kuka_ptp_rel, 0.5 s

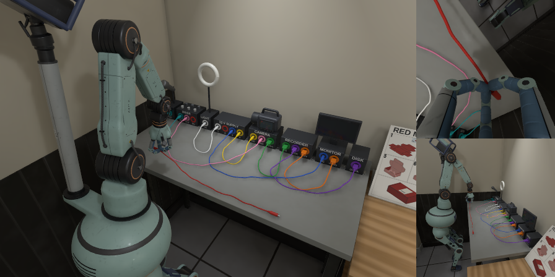R joints -16 2 142 14 26 -108, 262 114 90, 1 15 -99, -36 92 14, 0, tips 0 -1 131, 10 8 131, -8 5 131. Torso joints 269. Base. Camera -443 -614 786, 70 46 -54, 53 -85 -4

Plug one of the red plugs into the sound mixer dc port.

PTP_REL {A1 -2.20, A2 5.40, A3 -8.37, A4 -6.54, A5 0.60, A6 24.97}
GRIP(12.3)
